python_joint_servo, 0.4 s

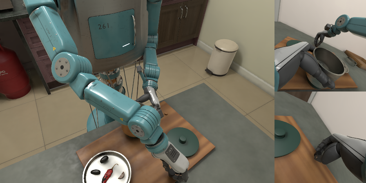R joints 64 0 -51 38 38 -48 4, 667 -47 44, 0 0 -100, 90 43 0, 14, tips 15 32 124, 24 59 125, 6 62 125. L joints 0 1 -30 102 9 -22 66, 452 -52 76, 29 -90 -34, -95 -30 0, 96, tips 16 21 119, 21 -107 124, 4 -101 126. Torso joints 313. Base. Camera 818 -258 633, -62 34 -70, 47 88 0
right.servo_j([1.125, 0.007, -0.888, 0.671, 0.670, -0.832, 0.078])
right.gripper.move(0.014)
right.move_thumb(0.015, 0.032, 0.124)
right.move_index(0.024, 0.059, 0.125)
right.move_middle(0.006, 0.062, 0.125)
left.servo_j([0.000, 0.022, -0.515, 1.785, 0.157, -0.380, 1.148])
left.gripper.move(0.096)
left.move_thumb(0.016, 0.021, 0.119)
left.move_index(0.021, -0.107, 0.124)
left.move_middle(0.004, -0.101, 0.126)
torso.move(0.313)
base.move(0.000, 0.000, 0.000)

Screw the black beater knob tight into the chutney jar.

right.servo_j([1.084, 0.193, -0.911, 1.087, 0.804, -1.030, -0.002])
right.gripper.move(0.000)
right.move_thumb(0.018, 0.056, 0.115)
right.move_index(0.021, 0.047, 0.120)
right.move_middle(0.006, 0.050, 0.120)
left.servo_j([0.001, 0.019, -0.513, 1.788, 0.155, -0.390, 1.149])
left.gripper.move(0.094)
left.move_thumb(0.012, 0.007, 0.123)
left.move_index(0.020, -0.088, 0.129)
left.move_middle(0.005, -0.090, 0.126)
torso.move(0.312)
